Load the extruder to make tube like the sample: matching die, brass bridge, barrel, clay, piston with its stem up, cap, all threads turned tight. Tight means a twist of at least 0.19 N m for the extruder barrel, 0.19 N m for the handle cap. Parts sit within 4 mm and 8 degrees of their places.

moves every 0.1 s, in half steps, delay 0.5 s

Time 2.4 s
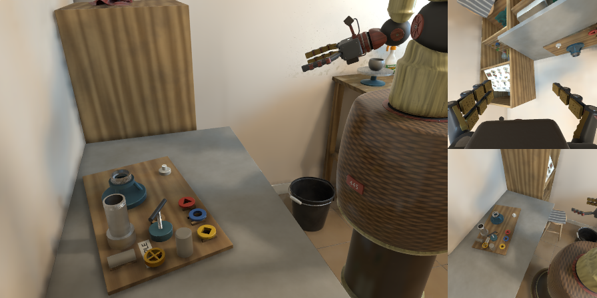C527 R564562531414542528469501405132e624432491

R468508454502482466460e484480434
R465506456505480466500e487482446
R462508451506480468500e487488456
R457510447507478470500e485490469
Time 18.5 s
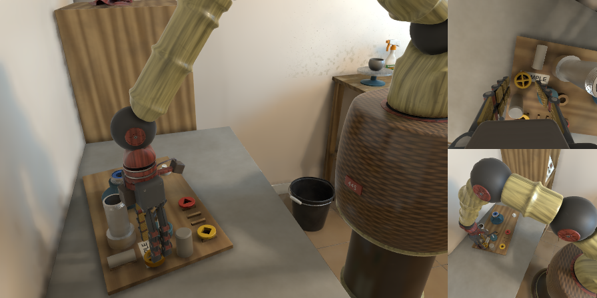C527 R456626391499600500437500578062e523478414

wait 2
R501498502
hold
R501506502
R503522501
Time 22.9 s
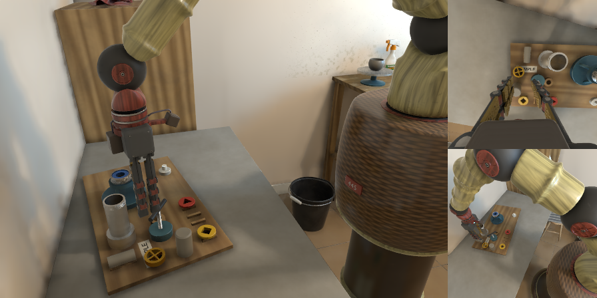C527 R454598395499600499449500586044e532459420

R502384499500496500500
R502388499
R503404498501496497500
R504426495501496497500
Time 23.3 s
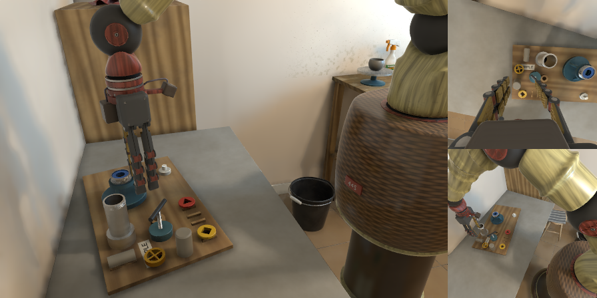C527 R454581395499600499447500585061e538451421

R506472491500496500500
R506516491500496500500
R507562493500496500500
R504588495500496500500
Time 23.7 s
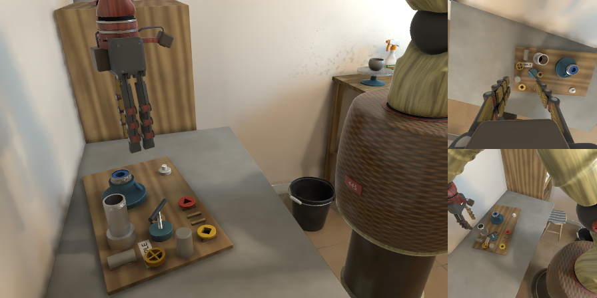C527 R455559394498600499445500583061e546441424

R505604497500496500500
R504608500500496500500
R506610501500496500500
R503608501498496501500
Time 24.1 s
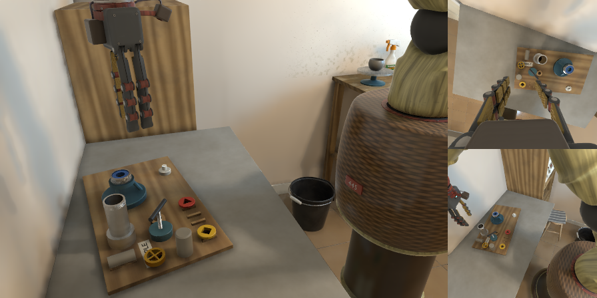C527 R456551393499600499443500582061e548439423

R503608501
R503610501499496503500
R504610502
R501606502
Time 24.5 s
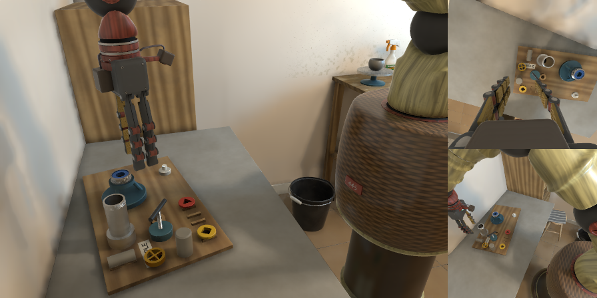C527 R456572391500600500440500580061e542447421

R501600502
R501592502
R502574503
R502558503
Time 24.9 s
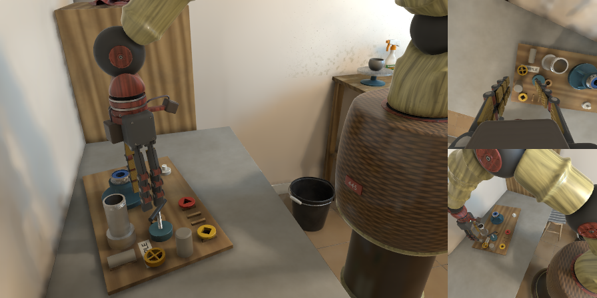C527 R456595391500600500438500579061e534459418

R501534502498498501500
R503518501
R501504502
hold
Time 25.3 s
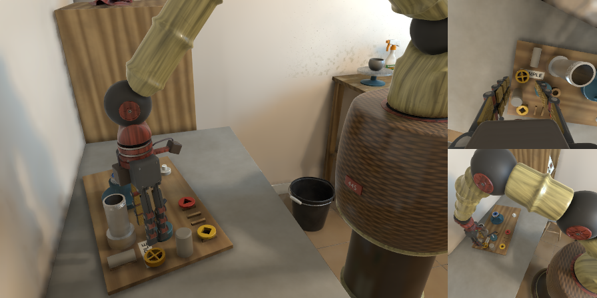C527 R456617391499600500438500578061e526472415

hold
hold
R502514503
R505532504500502500500
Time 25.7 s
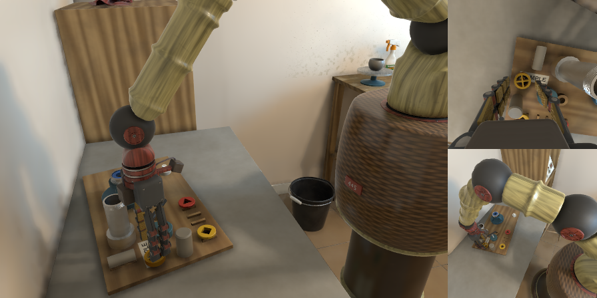C527 R456626391499600499437500578061e524479415

R505536504
R501524502
R501508502
hold
hold
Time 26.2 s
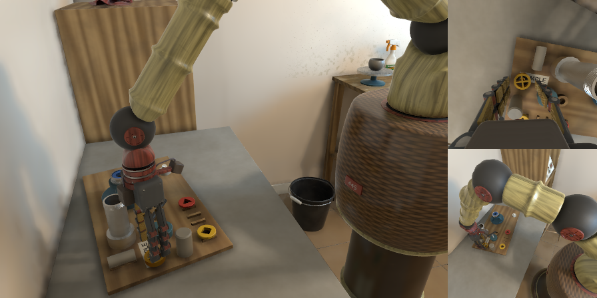C527 R455627391499600499437500578061e523480415

R502496503500500500482
R501498502
hold
hold
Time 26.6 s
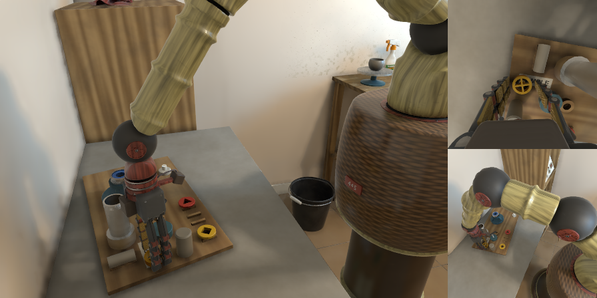C527 R456633391499600500438500578061e522484414

hold
hold
hold
hold
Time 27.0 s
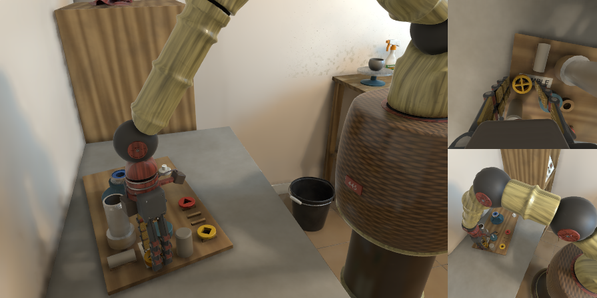C527 R456633391499600500438500578061e522484414

hold
hold
R503486501
R502474503
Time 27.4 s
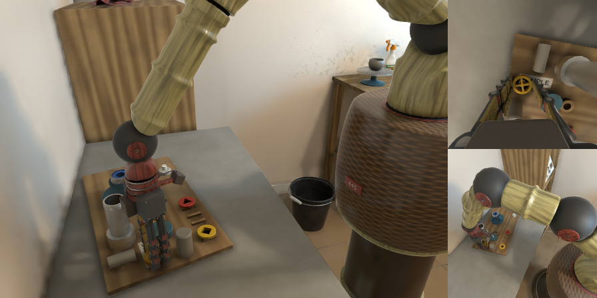C527 R456633391499600500438500578047e522484414

R501448502
R500428504500504500500
R499406506500510500500
R498396511500514500500
R493388516500518500500
R492388521502520499500
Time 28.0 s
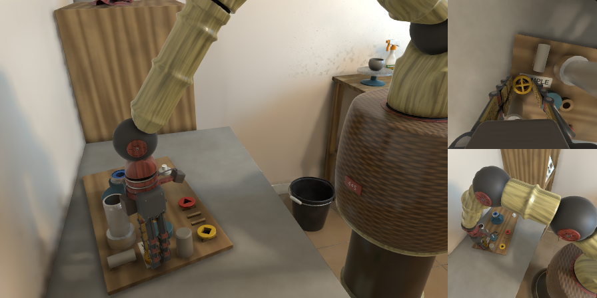C527 R456632391499600500438500578047e522482414

R487390527501522497500
R484392534499522498500
R479394542500522500500
R476398548500522500500
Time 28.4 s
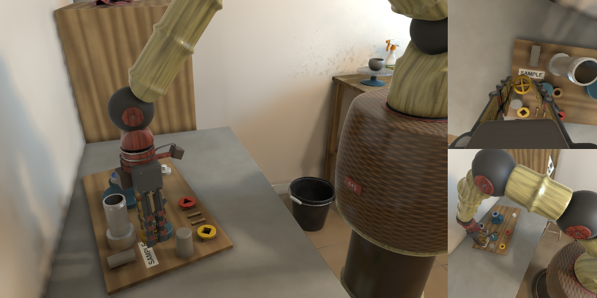C527 R456615392498600499442500582047e527470417

R474402552502522499500
R471406559502524499500
R468414562500522500500
R463416568500522500500
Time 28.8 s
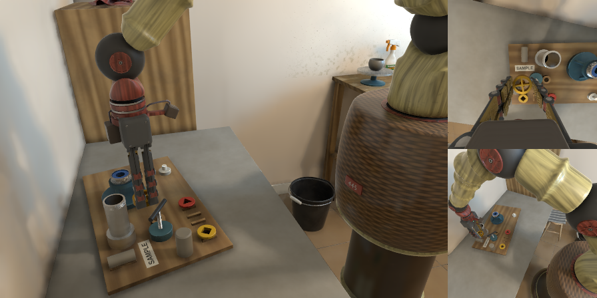C527 R453593397499600499455500589047e533458422

R463426576500522500500
R460434579500522500500
R458448583500522500500
R454460588501522502500
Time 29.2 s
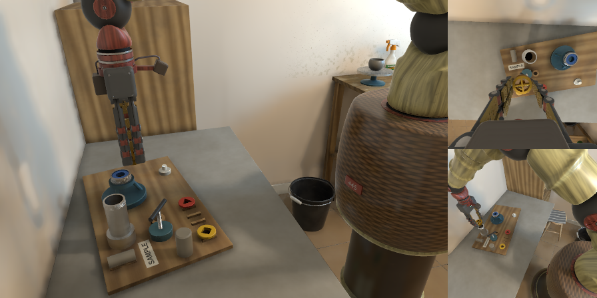C527 R448573407499600500470500595047e537451428

R454484588503522501500
R456506587501522502500
R459532578500522500500
R466554569501522502500
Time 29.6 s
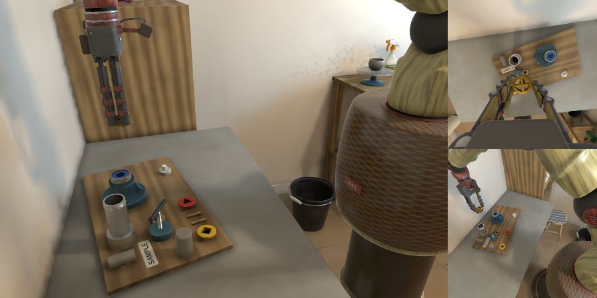C527 R439558422499600499485501599047e537449436

R475576554501522502500
R481588538501522502500
R489598524501520502500
R495602515501518502500
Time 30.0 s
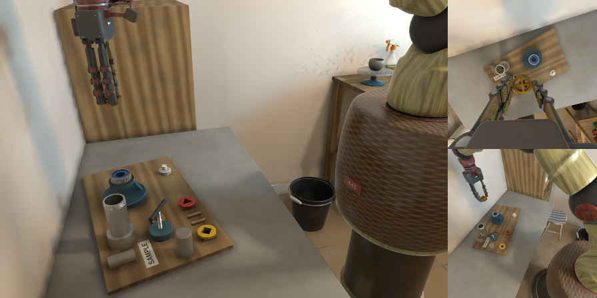C527 R429555440500600499501501600047e531455444

R499604506501514502500
R501602502501510502500
R503594498501506502500
R505584497
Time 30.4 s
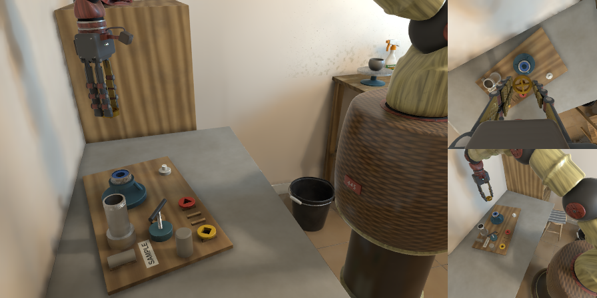C527 R422572454500600499519501598047e522470451

R504566495
R504552495
R502534496
R504524500
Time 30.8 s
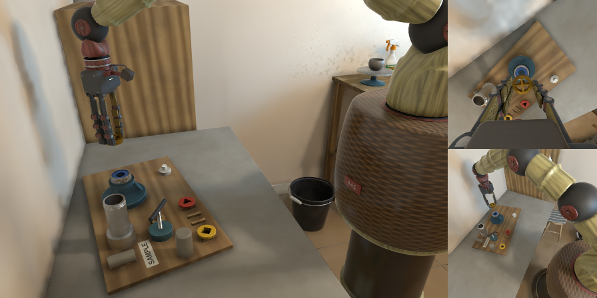C527 R420591455500600500527500596047e518479452

R504510500
R503502498
hold
hold
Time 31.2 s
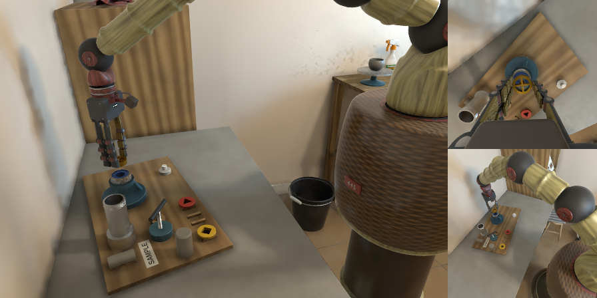C527 R420608455500600500529500596047e514489452

hold
hold
R504496500
R506496498
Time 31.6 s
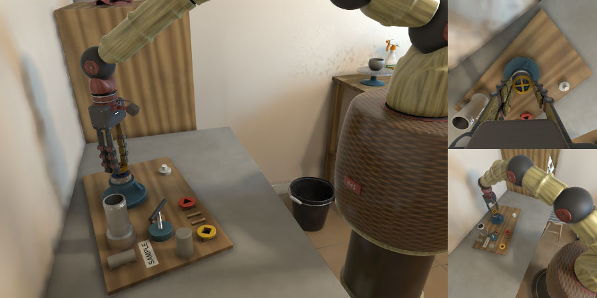C527 R420611455499600500529500596047e514490452

R508496497
hold
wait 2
R502498499
R501502497
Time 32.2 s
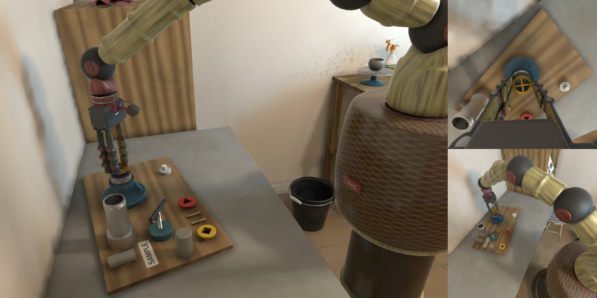C527 R420611455499600500529500596047e514491452

R502508496
R502510496
R503510498
R503506501500496500500
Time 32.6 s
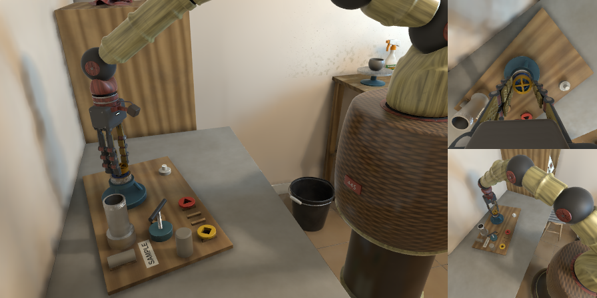C527 R421611455499600500529500596047e514490452

R504502500500478500500
R504498500498458501500
R503498498498446501500
R503498498501446502500
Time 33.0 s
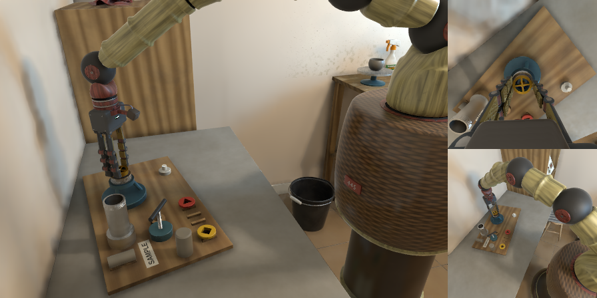C527 R420614454500600500529500596047e513493452

R503498498501464502500
hold
Re487516499
hold
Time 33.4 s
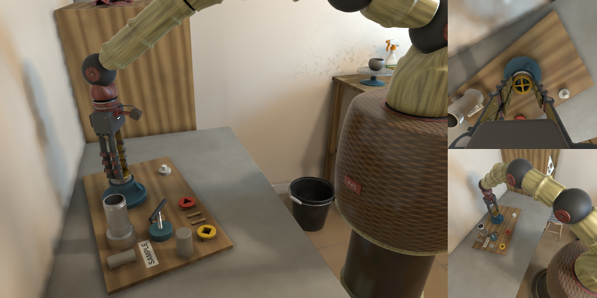C527 R420615455499600499509501600047e513493452

hold
R504498500500500500510
R504498500500500500509
hold
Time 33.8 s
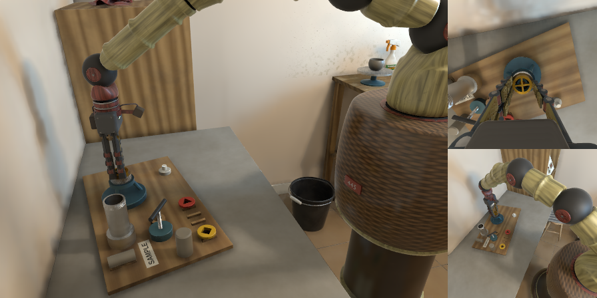C527 R420615454499600500488500599047e513493452

hold
hold
hold
hold
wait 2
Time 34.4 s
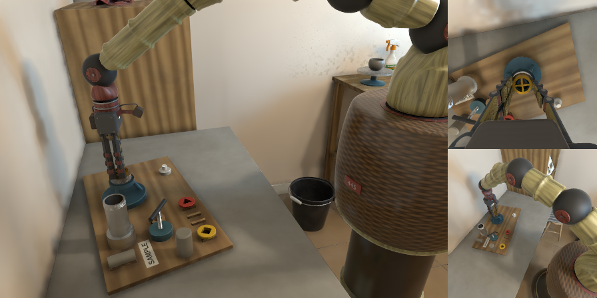C527 R420615454499600500488500599048e513493452

hold
R502494499
hold
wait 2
R503488498
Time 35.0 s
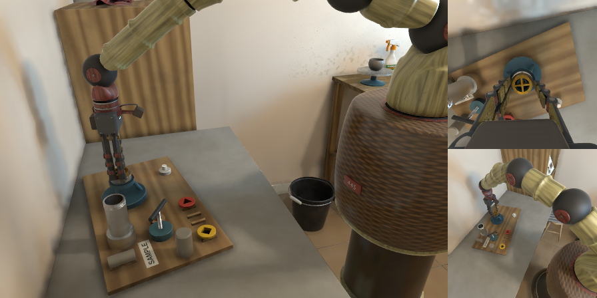C527 R420615455499600500488500599056e513493452

R505478497499502503526
R505464492500506507500
R507454489499510513500
R506444480497514518500
R508444471498516523500
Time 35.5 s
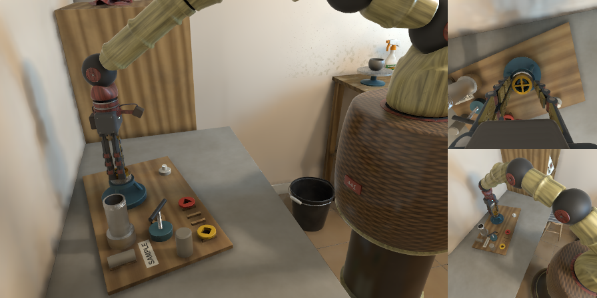C527 R420615455499600500488500599056e513493452

R509448459495518527500
R512456452494520528500
R512464445493522526500
R514468439493522523500
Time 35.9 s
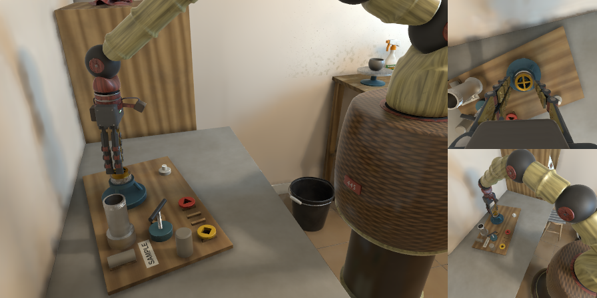C527 R421608453493600499493500600060e516485451

R517474433492524514500
R518478427492524505500
R517484430493522493500
R518488432494522483500
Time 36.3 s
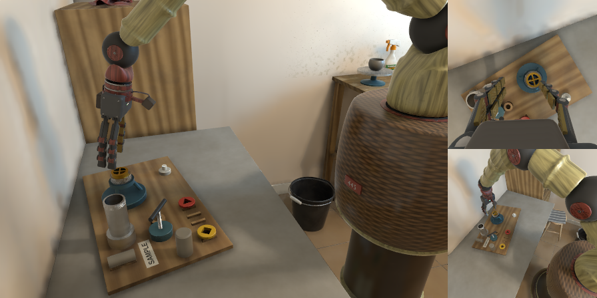C527 R422598445474596498507504600082e524469448

R516492435494522475500
R517500437496522472500
R518508442498520471500
R516514447497518473500
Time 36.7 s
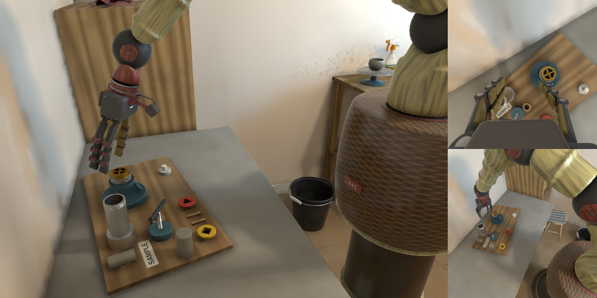C527 R426594429467594498525511596082e529461439

R515520460498516478500
R511522472499512484500
R508518483500508488500
R506510491500506493500
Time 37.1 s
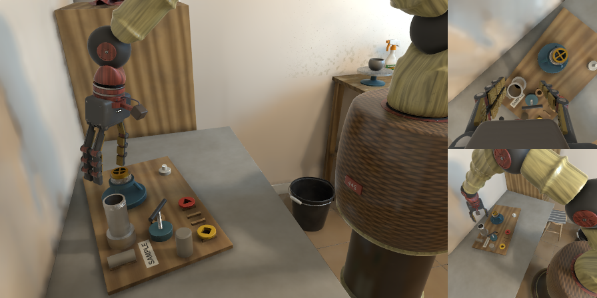C527 R428594417482598499539508592082e527464433

hold
hold
hold
R503498501
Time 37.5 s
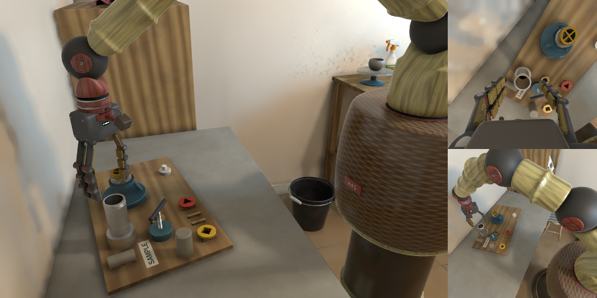C527 R430599409497600500549502587082e522474428

hold
R501500502
hold
R502498503
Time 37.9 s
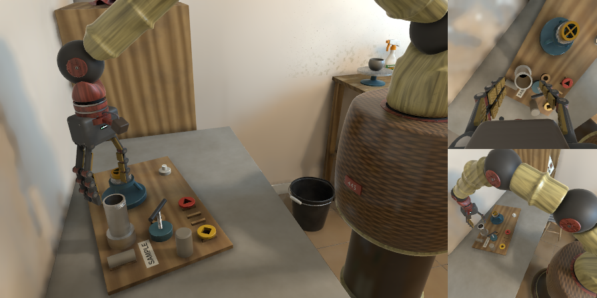C527 R431600409499600500551500586082e521476427

hold
hold
R506526501
R507558500
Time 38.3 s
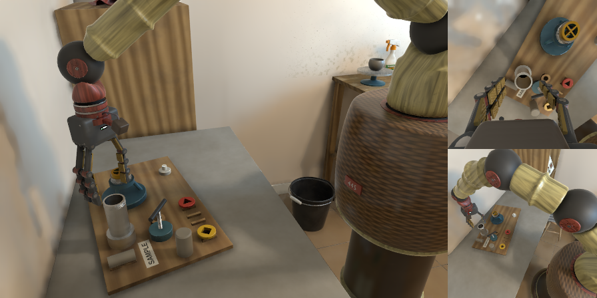C527 R431600409499600500551501586082e521477427

R510588501500498500500
R503592501
R503590501
R503576501
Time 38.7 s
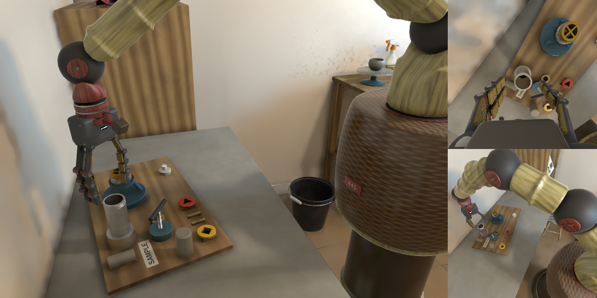C527 R431601409499600500551501586082e521477428

R504556500
R504538500
R503524501
R503516501
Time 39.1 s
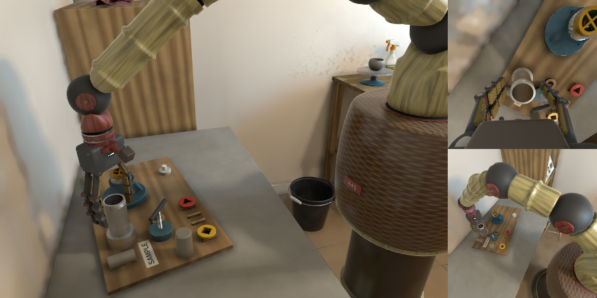C527 R431621409500600500550500586082e516490427

R503506501
hold
R503496501
R502494499500500500474
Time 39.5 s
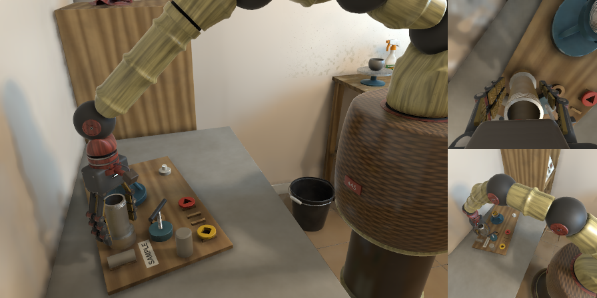C527 R431630409499600500550501586082e515496426

hold
R503496501
hold
hold
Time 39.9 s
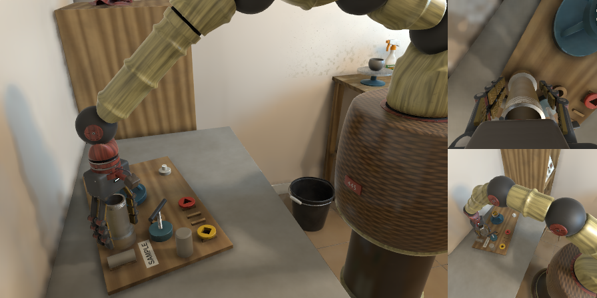C527 R431632409499600500550501586082e514498426

hold
hold
hold
hold
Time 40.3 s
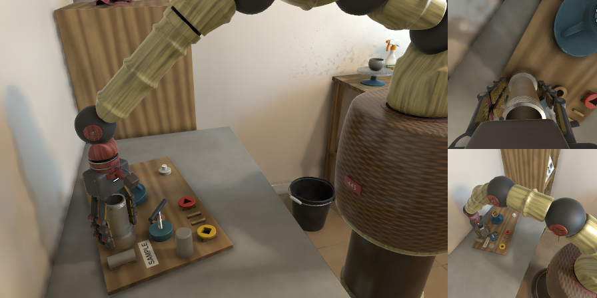C527 R431632409499600500550501586072e514498426

hold
hold
hold
hold
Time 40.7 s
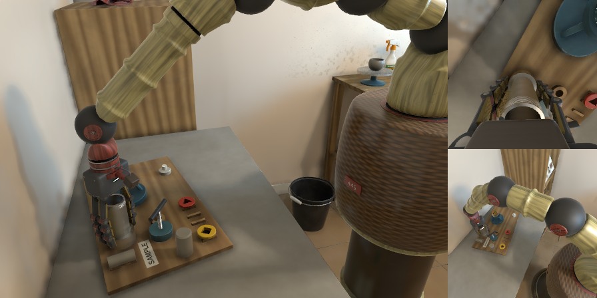C527 R431632409499600500550500586067e514498426

Re492508498
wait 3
R504486500500498500500
R504472500500492500500
R502446499499484503500
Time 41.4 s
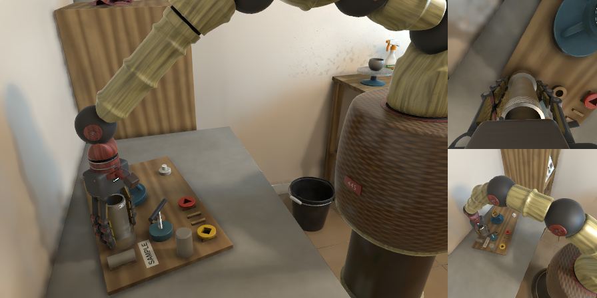C527 R431632409499600500550500586067e514498426

R501424502498476501500
R501406509500470500500
R500400519502466499500
R495406536502464499500
R489420557499462498500
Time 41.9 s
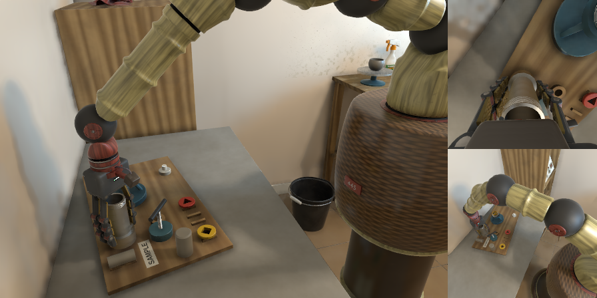C527 R431630409499600500548500588067e514496426

R483440577499462498500
R481458593500462500500
R479474601502462499500
R478486604500462500500
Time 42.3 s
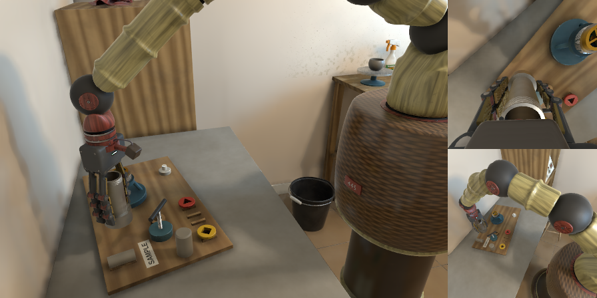C527 R431614411498600500530501595067e518483428

R479498598500464500500
R481508590501466502500
R487516572503470501500
R492522555501476502500
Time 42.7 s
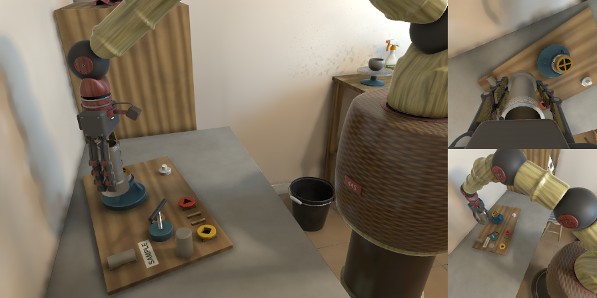C527 R427601428499600499499501600067e518478439

R496524531501484502500
R497520518501492502500
R502514506
R503506501
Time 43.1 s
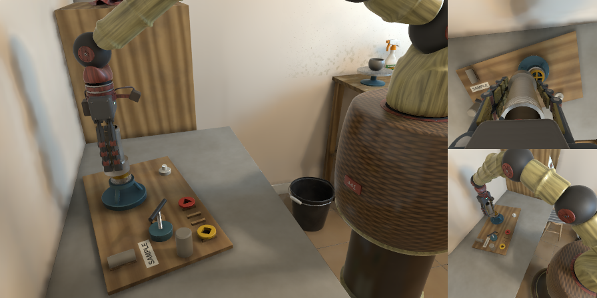C527 R422602448499600499474501597067e516484449

hold
hold
hold
hold
